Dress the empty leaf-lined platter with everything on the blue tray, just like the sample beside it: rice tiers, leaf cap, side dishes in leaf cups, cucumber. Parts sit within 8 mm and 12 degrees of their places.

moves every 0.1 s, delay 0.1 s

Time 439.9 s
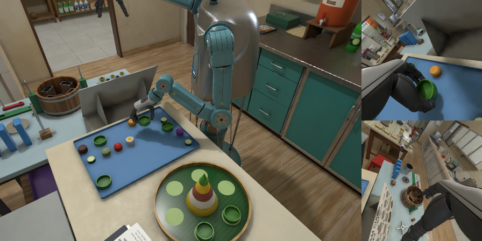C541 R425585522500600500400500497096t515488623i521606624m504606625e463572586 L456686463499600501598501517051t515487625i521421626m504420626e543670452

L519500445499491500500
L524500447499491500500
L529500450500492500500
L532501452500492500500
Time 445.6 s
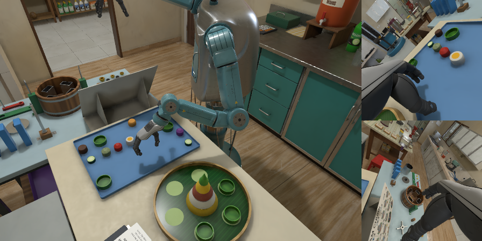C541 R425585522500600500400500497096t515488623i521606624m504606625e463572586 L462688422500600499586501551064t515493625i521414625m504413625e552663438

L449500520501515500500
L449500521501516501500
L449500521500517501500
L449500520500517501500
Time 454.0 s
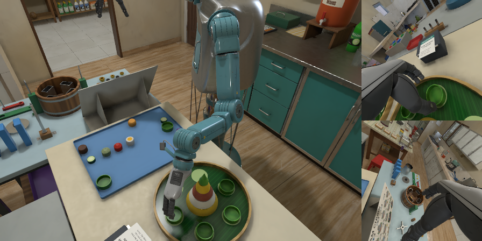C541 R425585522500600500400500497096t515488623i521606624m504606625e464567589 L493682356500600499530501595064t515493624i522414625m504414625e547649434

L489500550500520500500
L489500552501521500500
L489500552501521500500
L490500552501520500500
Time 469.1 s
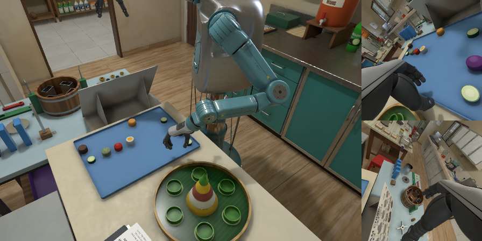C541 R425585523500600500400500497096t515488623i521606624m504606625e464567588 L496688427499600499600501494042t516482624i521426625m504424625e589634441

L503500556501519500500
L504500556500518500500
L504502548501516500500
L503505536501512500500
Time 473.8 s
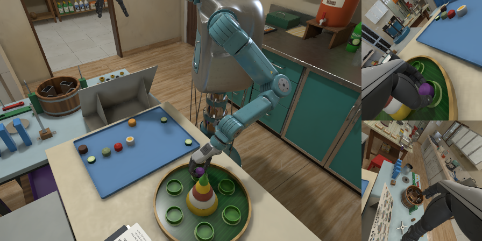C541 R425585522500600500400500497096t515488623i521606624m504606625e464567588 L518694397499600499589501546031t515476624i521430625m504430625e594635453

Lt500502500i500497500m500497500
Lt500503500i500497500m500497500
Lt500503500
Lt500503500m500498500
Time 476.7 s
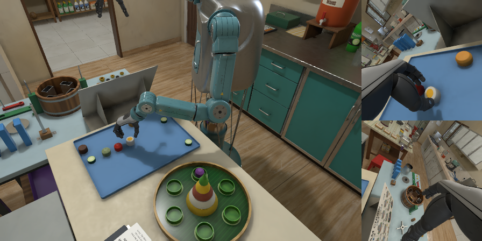C541 R425585522500600500400500497096t515488623i521606624m504606625e464567589 L440690442498600500600502492045t515483624i521423625m504423625e536653440

L500515499t500497500i500503500m500503500
L500517500t500492500i500508500m500508500
L500514500t500491500i500509500m500508500
L500508500t500496500i500502500m500501500
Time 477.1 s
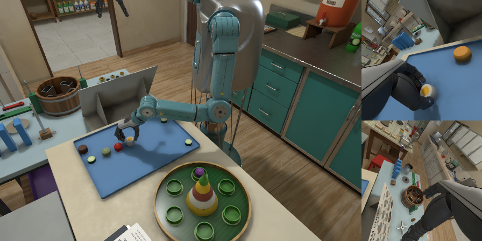C541 R425585522500600500400500497096t515488623i521606624m504606625e464567589 L440695442499600500600501492035t515479624i521428625m504428625e536653441

Lt500502500i499500500m500502500
Lt500499500i500502500
L500498500t500494499i500506499m500503499
L501490499t500491499i500507499m500503499
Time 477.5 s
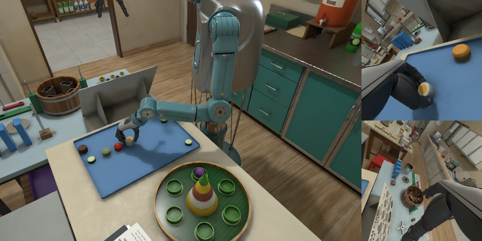C541 R425585522500600500400500497096t515488623i521606624m504606625e464567589 L440696442498600500600502492032t515478624i521430625m504431625e536654442

L503481496t500493499i500504499e501499497
L511474486500497500500t501492499i500505499
L521473475501494500500m500503500
L529479466501491500500
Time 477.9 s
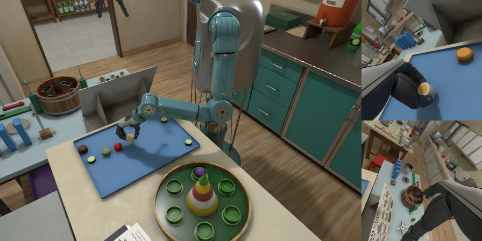C541 R425585523500600500400500497096t515488623i521606624m504606625e464567589 L443688439498600500600502495030t515476624i521431625m504431625e538653440

L533487461500490500500t501491498i499506499m500504499
L535493459500489500500t501490498i499507499
L535497458500489500500
L535500458500490499500i500507498
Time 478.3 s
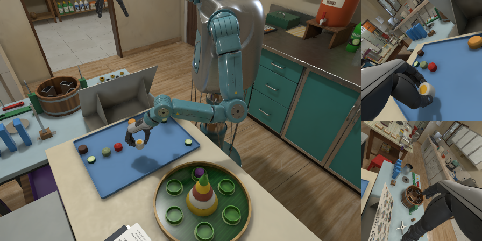C541 R425585522500600500400500497096t515488623i521606624m504606625e464567589 L457683423498600501600502509030t515476624i521431626m504432625e550650435

L535501458499490499500
L535501458499489500500
L535500458500489500500e522494503
L536500458500489499500
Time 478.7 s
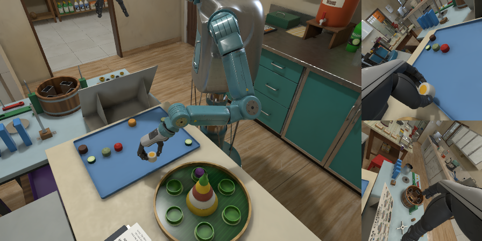C541 R425585522500600500400500497096t515488623i521606624m504606625e464567589 L472683405498600500597502524029t515476624i521432625m504432625e562646434

L535500459500489499500
L534502460500490500500
L532504462500491500500
L525510471499493500500
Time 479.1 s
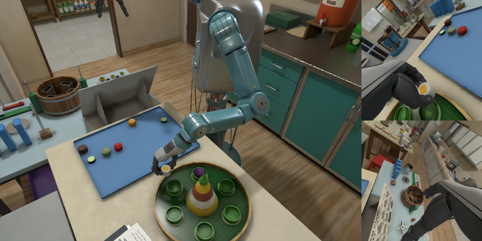C541 R425585522500600500400500497096t515488623i521606624m504606625e464567589 L487684388498600500592502538029t515476624i521432625m504432625e569643435

L516513481499495500500
L508510491
hold
hold
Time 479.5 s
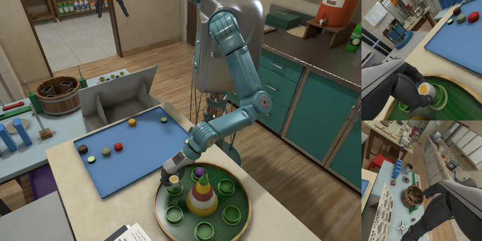C541 R425585522500600500400500497096t515488623i521606624m504606625e464567589 L493688381498600500590502544029t515476624i521432625m504432625e572643435

hold
L500506500
L501513500
L501515500500499499500
L501512500t501492498i500505499m500502499
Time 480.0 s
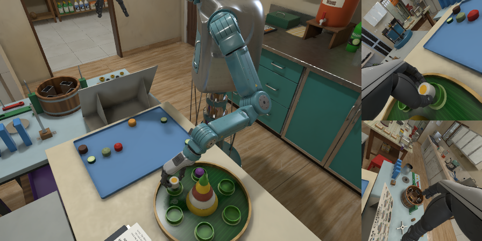C541 R425585522500600500400500497096t515488623i521606624m504606625e464567589 L493690381498600499590502544029t515476624i521432625m504432625e571643436

L500508501500500500500t500497500i500502500m500501500
Lt500501500i500499500m500499500
L500501500t500501500i500499500m500499500
Lt500502500i500498500m500498500
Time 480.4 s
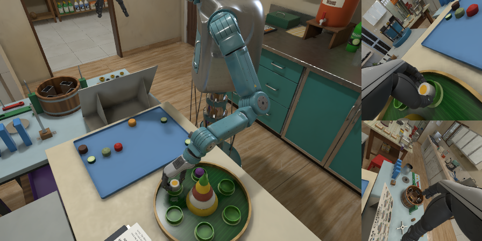C541 R425585522500600500400500497096t515488623i521606624m504606625e464567589 L493694382499600499590501544031t515478625i521431626m504431625e571644437

Lt500502500i500498500m500497500
Lt500505500i500495500m500494500
Lt500504500
Lt500502500
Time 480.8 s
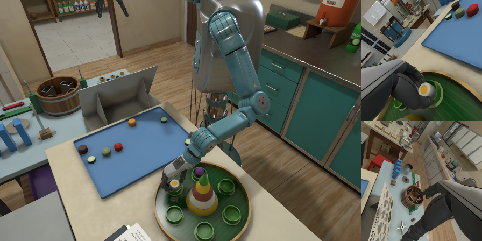C541 R425585522500600500400500497096t515488623i521606624m504606625e464567589 L493694381499600499590501544038t515480625i521428626m504428625e571644437

Li500498500
L498495501
L495487504500502500500
L487484511500505500500
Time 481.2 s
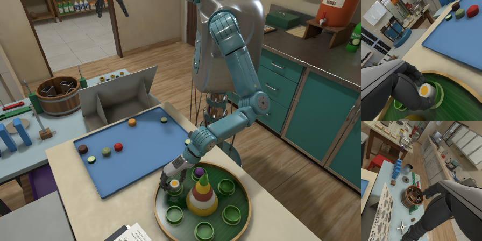C541 R425585522500600500400500497096t515488623i521606624m504606625e464567589 L492692382499600499590501544043t515482625i522424626m504424625e571644436

L474487521500509500500
L464493529500511500500
L459497533500513500500
L459499534500514500500
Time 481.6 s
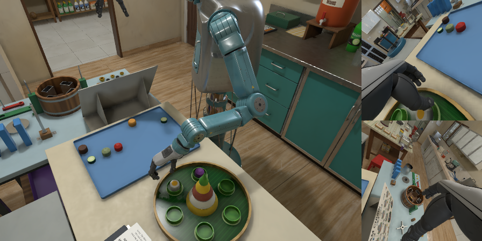C541 R425585522500600500400500497096t515488623i521606624m504606625e464567589 L481688391499600499595501532043t515482625i522424626m504424625e567644434

L459500534500514500500
L459500534500514500500e471506495
L458500534501514500500
L458500534501514501500
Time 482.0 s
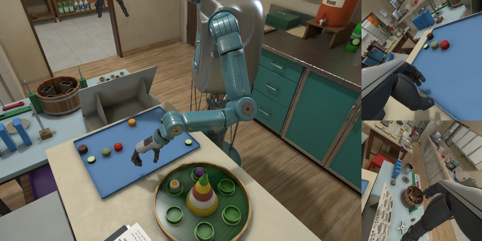C541 R425585522500600500400500497096t515488623i521606624m504606625e464567588 L464688405499600499599501512043t515482625i522424626m504424625e557645431

L459499534500514501500
L459500534500514500500
L459500534500513500500
L459500533501513500500
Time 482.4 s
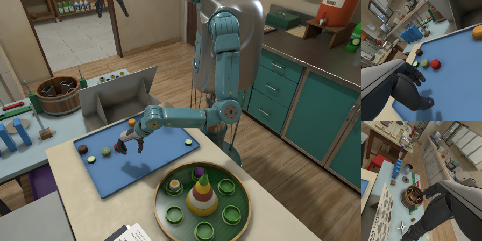C541 R425585522500600500400500497096t515488623i521606624m504606625e464567588 L446688419499600500600501492043t515482625i522424626m504424625e542647429

L460500533501513501500
L466501528500512501500
L475505521500509501500
L485506513500505500500
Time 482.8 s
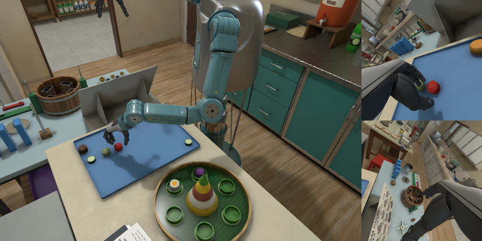C541 R425585523500600500400500497096t515488623i521606624m504606625e464567588 L431688431499600500597501475043t515482625i522424626m504424625e526646431

hold
hold
hold
L500500500
